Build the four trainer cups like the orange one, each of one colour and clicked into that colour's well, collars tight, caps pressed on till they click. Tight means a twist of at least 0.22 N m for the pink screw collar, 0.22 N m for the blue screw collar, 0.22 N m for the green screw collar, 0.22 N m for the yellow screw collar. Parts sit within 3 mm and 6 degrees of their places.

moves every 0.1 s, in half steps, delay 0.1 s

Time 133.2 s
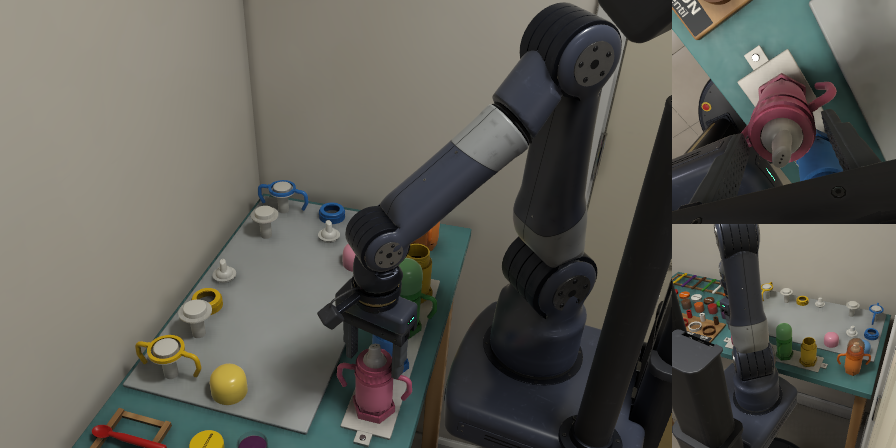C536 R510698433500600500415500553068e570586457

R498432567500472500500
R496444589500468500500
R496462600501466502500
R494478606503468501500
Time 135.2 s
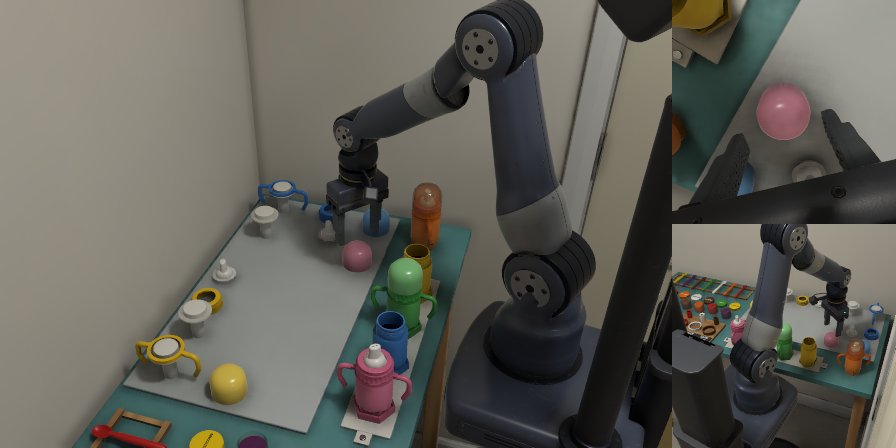C536 R505708524500600499415500447068e554592482

hold
hold
hold
R502524499
R500546500
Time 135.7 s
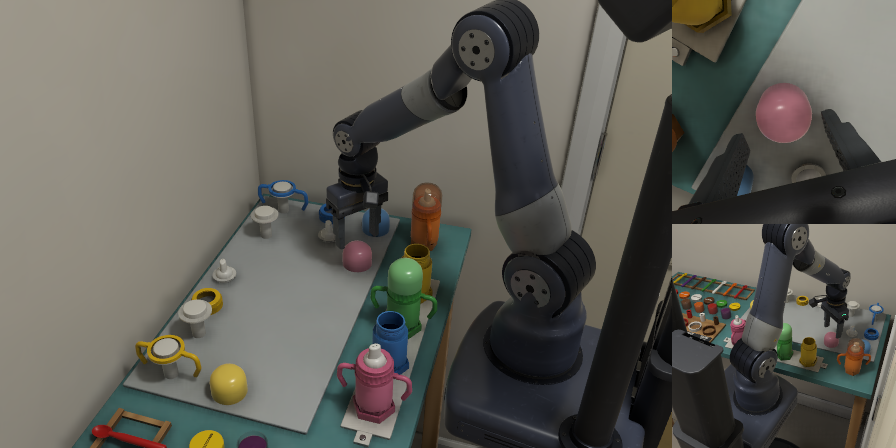C536 R505709524500600500416500447068e553592483

R500554500
R500550500
R502534499
R502518499
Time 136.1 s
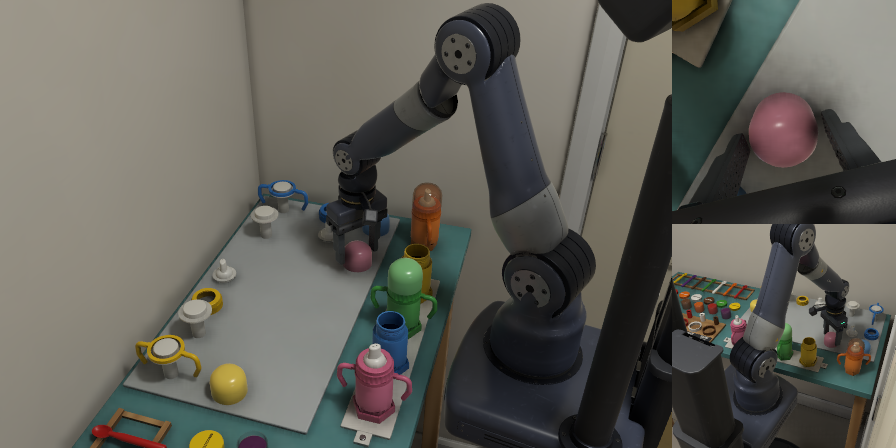C536 R505720524501600500415500447068e547596488

hold
hold
R501498502500500500487
hold
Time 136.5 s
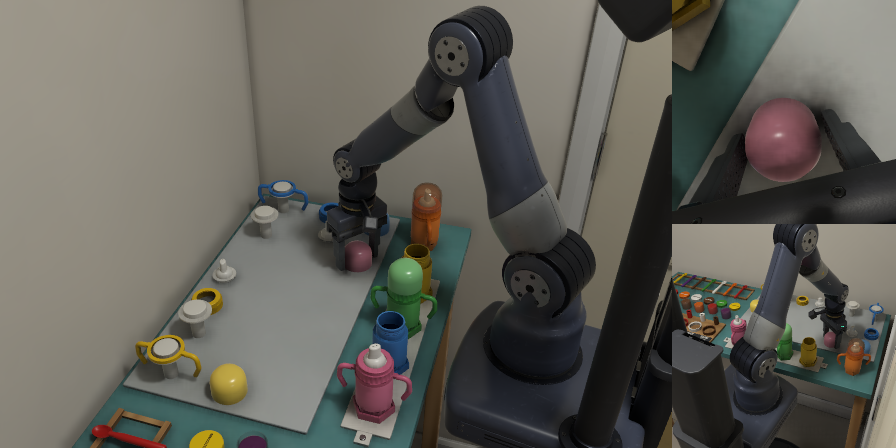C536 R505722524500600500415500447068e546597489

hold
hold
hold
hold
R501476497500496500500
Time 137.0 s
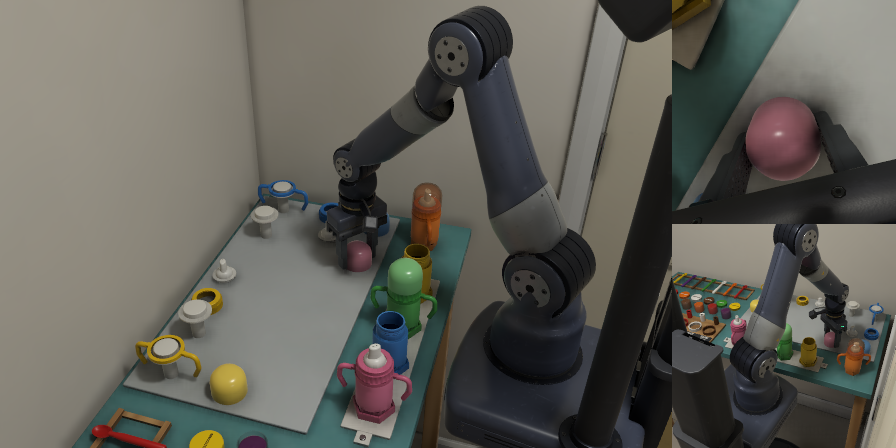C536 R505722524500600500415500447056e546597489

R502448492500490500500
R504424477501486502500
R504412461500484500500
R504412441500482500500
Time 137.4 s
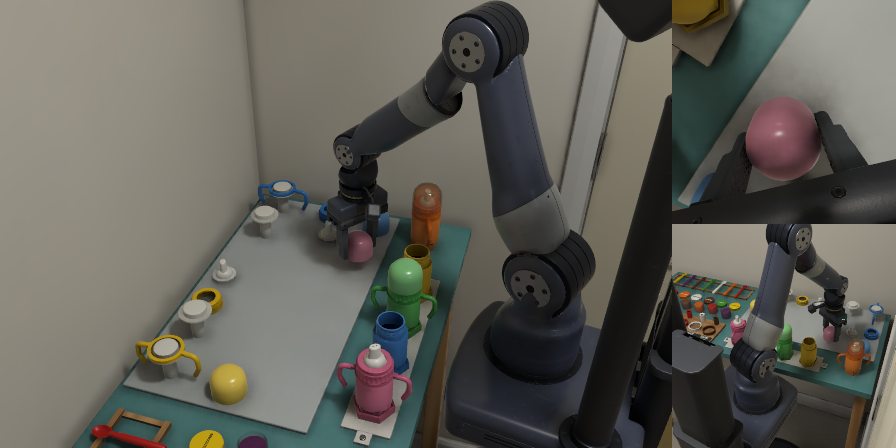C536 R505710521500600501420500440056e555591480

R504424425498482501500
R506440412497482499500
R507450405499482498500
R507460400500482500500
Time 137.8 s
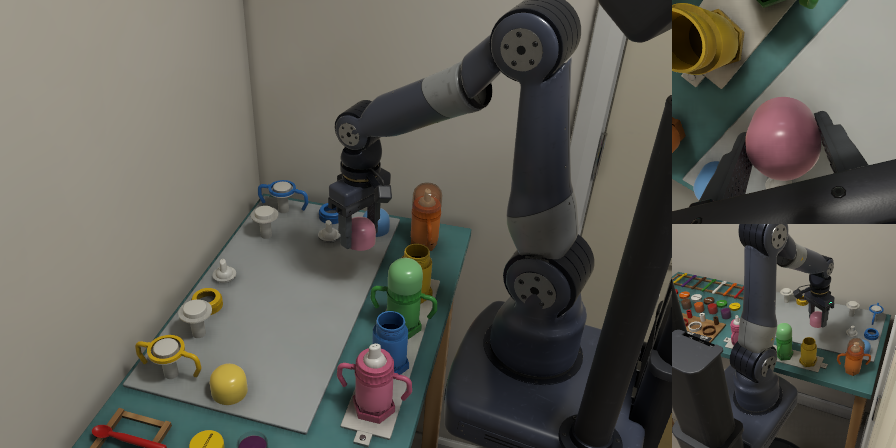C536 R506695507500600500428500431056e565587469

R506470399498484501500
R507476396497484499500
R508480393497482499500
R507482391498482501500
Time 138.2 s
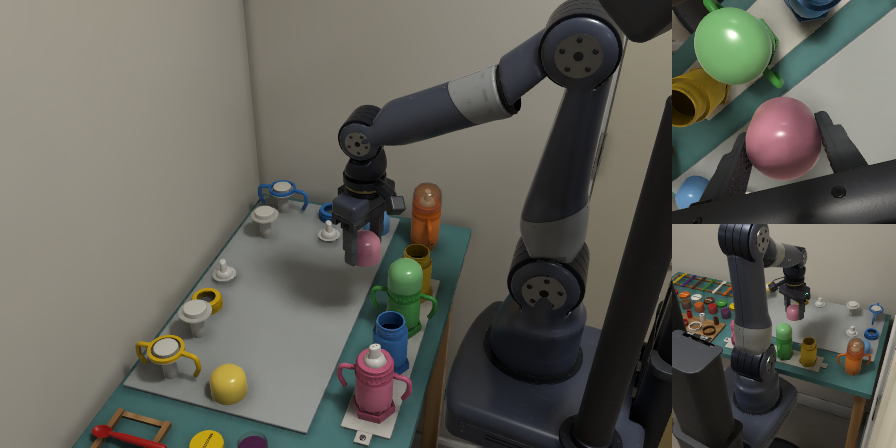C536 R507688484500600501437500422056e577585461

R506486394498482501500
R506486394499482498500
R506486394499482498500
R506486394498482501500
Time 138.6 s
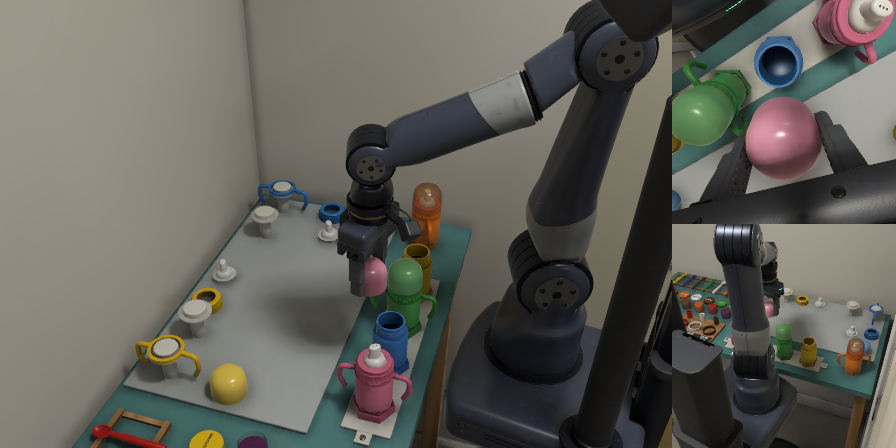C536 R508684461500600501449501414056e584585460

R504488395498484501500
R504500411497486499500
R503514430497488499500
R502522458497492499500
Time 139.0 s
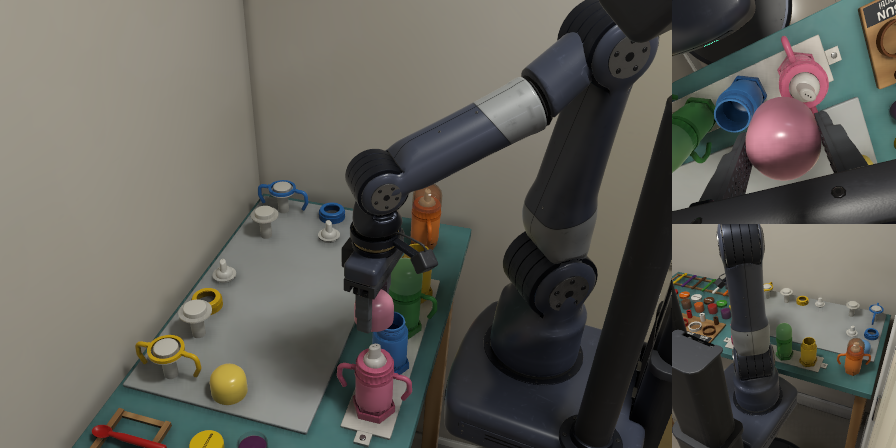C536 R509682439500600501460501409056e582585461

R500522479498494501500
R500514496
R500504500
hold
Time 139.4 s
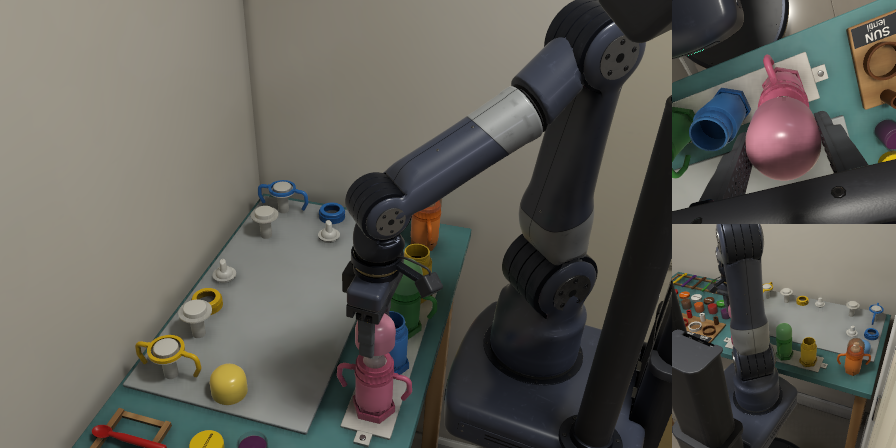C536 R509686433500600500464500407056e579585460

hold
R501520502
R501540502
R501544502
R501536502
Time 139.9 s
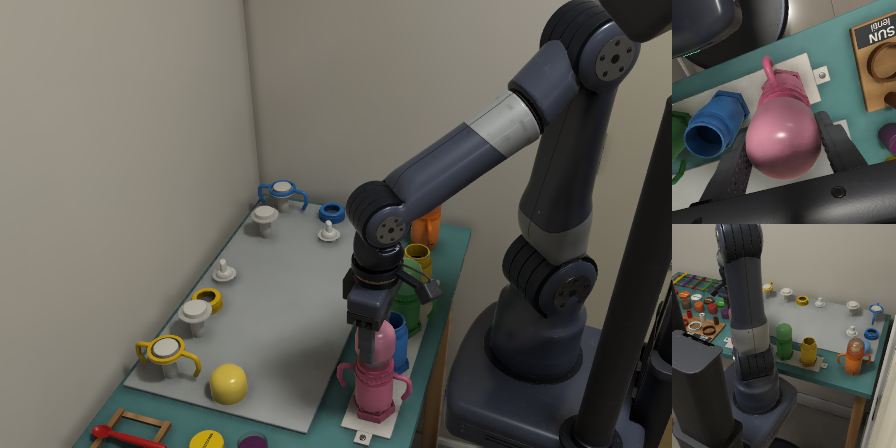C536 R509692433500600500464500407057e575585458

R501526502
R500516500
hold
hold
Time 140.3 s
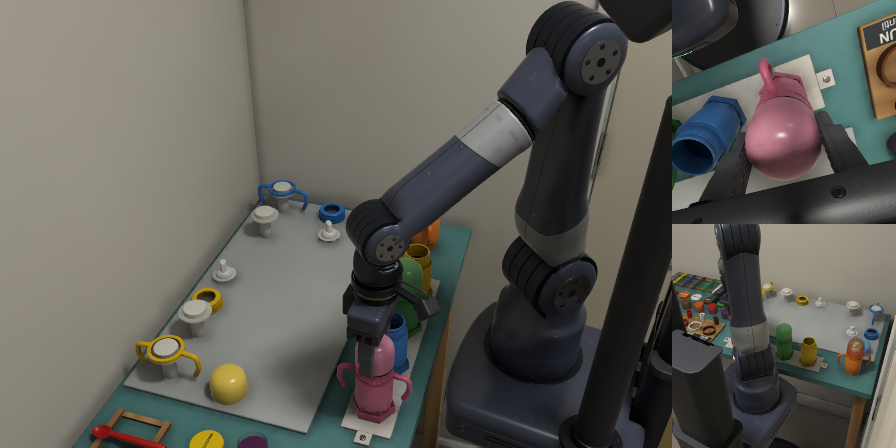C536 R509697432500600500464500407057e572586457

R501500502
hold
R501500502500500500509
hold
hold
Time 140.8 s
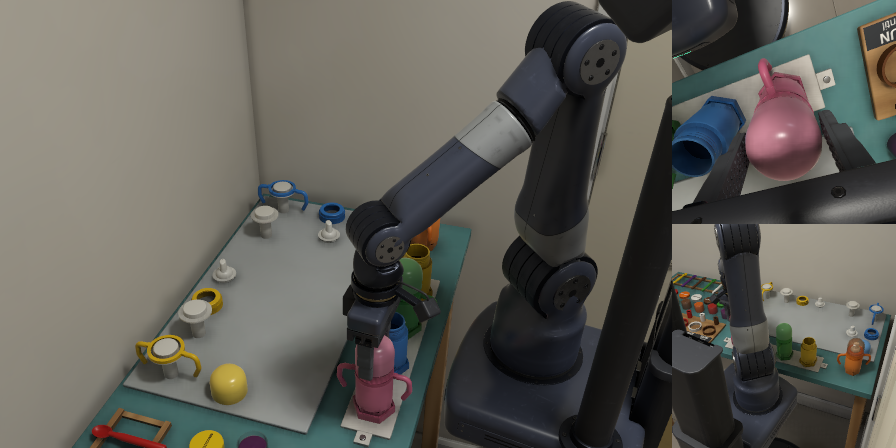C536 R509697432500600500464500407066e572586457

hold
R501494502
R501474502
R500452500
R503448501
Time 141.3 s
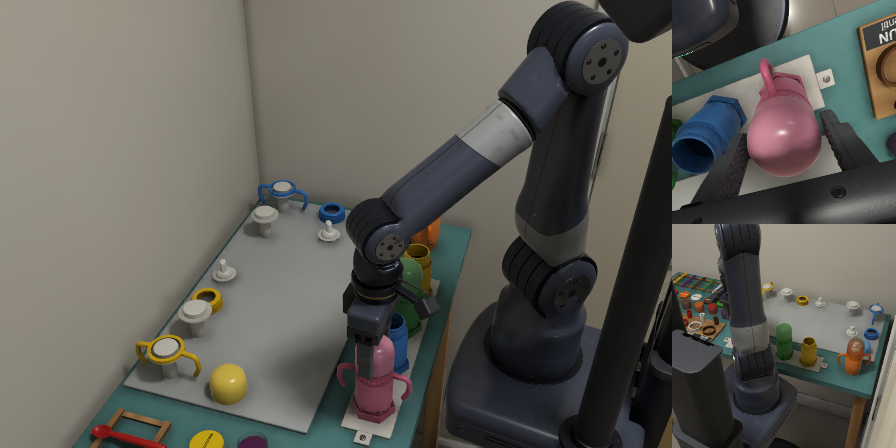C536 R509695433500600500464500407066e574586458

R503458501
R501476502
R500492500
hold
